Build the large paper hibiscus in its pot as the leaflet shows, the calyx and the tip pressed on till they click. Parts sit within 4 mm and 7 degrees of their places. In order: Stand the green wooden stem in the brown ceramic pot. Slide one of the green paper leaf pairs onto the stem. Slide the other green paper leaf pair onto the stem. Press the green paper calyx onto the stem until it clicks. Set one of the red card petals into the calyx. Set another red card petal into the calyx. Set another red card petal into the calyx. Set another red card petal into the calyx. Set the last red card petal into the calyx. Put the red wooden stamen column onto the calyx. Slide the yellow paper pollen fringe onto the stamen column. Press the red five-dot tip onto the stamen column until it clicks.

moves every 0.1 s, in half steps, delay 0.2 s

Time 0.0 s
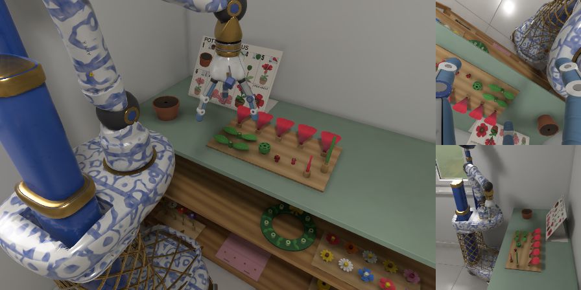C538 R507594411501600500412501548142t500418647i571541647m429541647e430514393

hold
R500494500
R500482500e500482500
R500466500e500464500
R500454500e500456500
R500448500e497458499
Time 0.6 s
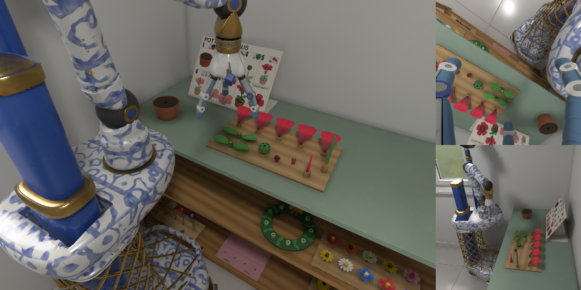C538 R507590411501600500412501548142t500418647i571541647m429541647e429510392

R500452500e499460498
R500460500e500460500
R500462500e501460502
R500464500e501460502
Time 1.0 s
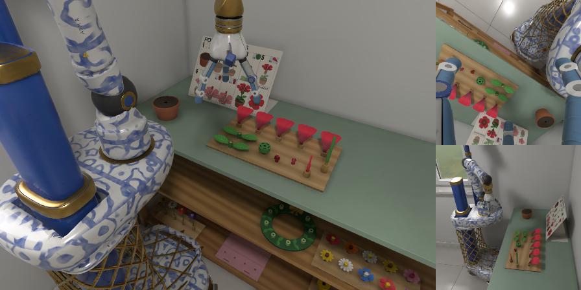C538 R507580411501600500412501548142t500418647i571541647m429541647e429501392

R500472500e503460503
R501486502e503474503
hold
hold
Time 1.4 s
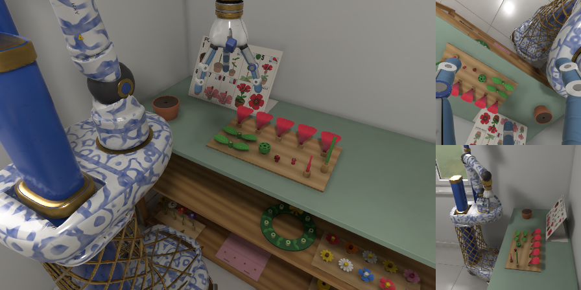C538 R507574411501600500412501548142t500418647i571541647m429541647e429495392

hold
hold
hold
B499496491
B497489478
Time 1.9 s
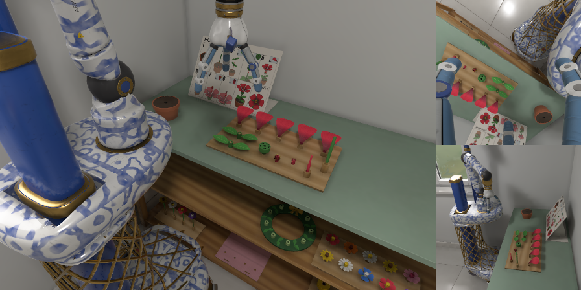C538 R507574411501600500412501548142t500418647i571541647m429541647e430494393

R503500497 B497486473
B498489479
hold
hold
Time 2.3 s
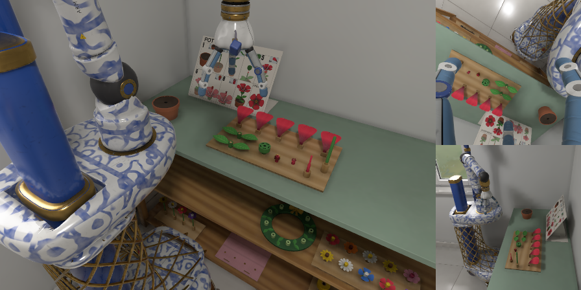C538 R512574403501600500415500553142t500418647i571541647m429541647e433494389

hold
hold
hold
hold
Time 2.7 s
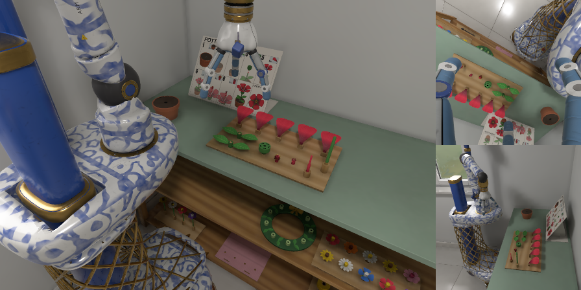C538 R512574402501600500416501554142t500418647i571541647m429541647e433494389

R517508505500504500500t500504500i496498500m504498500
R536520510500510500500t500510500i492495500m508495500
R556532518500514500500t500512500i490494500m510494500
R568540522500518500500t500510500i491495500m509495500
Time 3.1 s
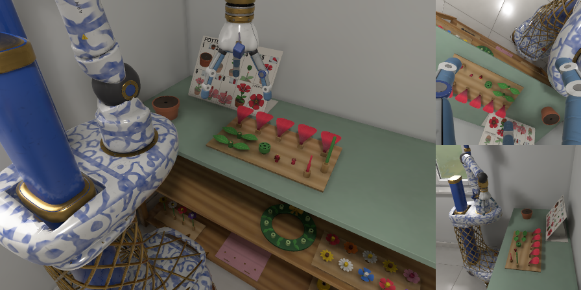C538 R513574402501600500416500555142t500419647i570540647m430540647e435493391

R579544524499520498500t500507500i491495500m509495500
R588548525499522498500t500505500i491495500m509495500
R591550526499524498500t500505500i491495500m509495500
R591552526501524497500t500506500i491495500m509495500
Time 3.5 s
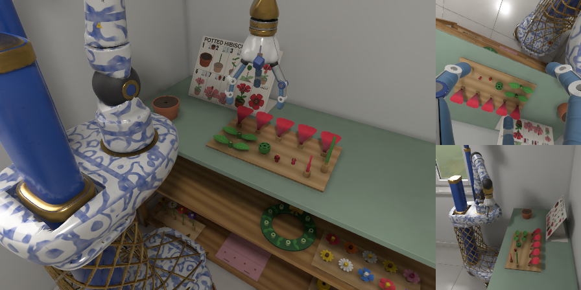C538 R530584408499600499425500566115t500433647i556533647m444533647e457494418

R591552526501524497500t500507500i491495500m509495500
R591552526501524497500t500508500i491494500m509494500
R589552527501522497500t500508500i490494500m510494500
R589552527500522496500t500508500i490494500m510494500
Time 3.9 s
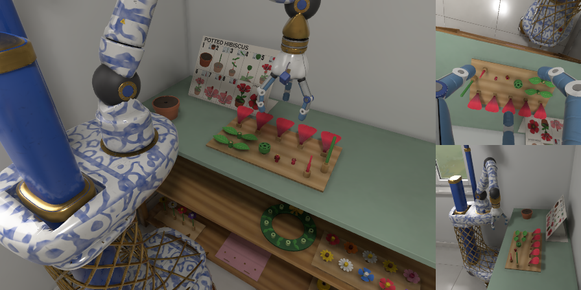C538 R550596414499600499439500579094t500441647i546527647m454527647e479506433

R591552528500524496500t500508500i490494500m510494500
R591552528501524497500t500508500i489494500m511494500
R589550527501524497500t500510500i489494500m511494500
R589550527501524497500t500512500i489494500m511494500
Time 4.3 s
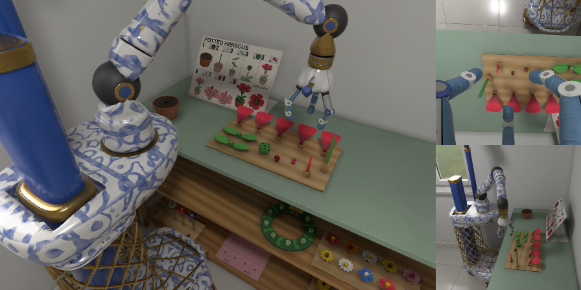C538 R570608420499600499453500588070t500451647i534520647m466520647e497522437

R582546525501522497500t500512499i490494499m510494499
R572540520501518497500t500513499i494497499m506497499
R552530515501514497500t500513500i496498500m504498500
R534520511501510497500t500506500i499499500m501499500
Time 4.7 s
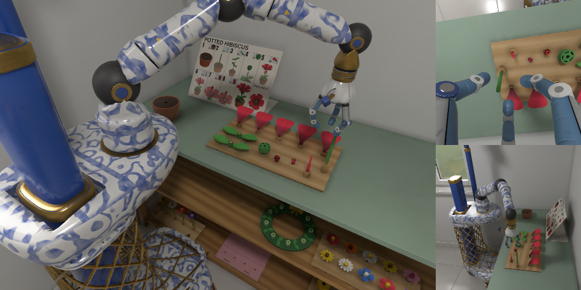C538 R588618425499600499469501595041t500465647i522513647m478513647e511541435

R517508506t500505498i490494496m510494496
Rt500502500i499500500m501500500
Rt500505499i495497498m505497498
Rt500511496i489494494m511494494
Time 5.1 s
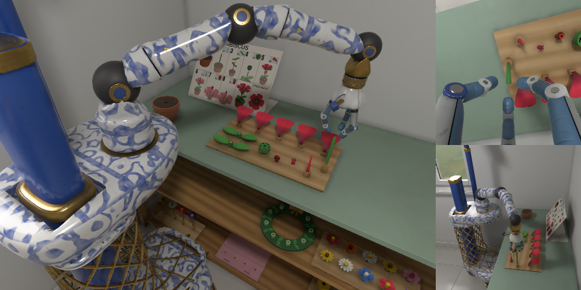C538 R594622427499600499474501597026t500475646i516509645m484509645e514547432

Rt500500501i503502501m497502501
Rt500498502
R502498499
hold
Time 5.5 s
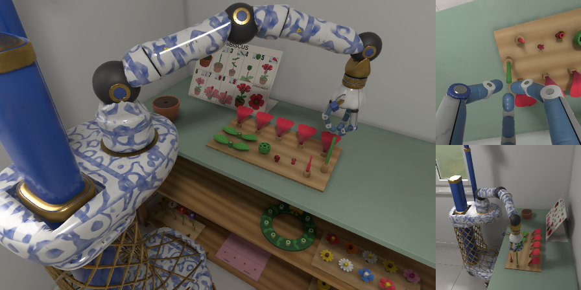C538 R594622427500600500474500597012t500482644i510506642m490506642e514547433

hold
hold
R498518501
R499538503
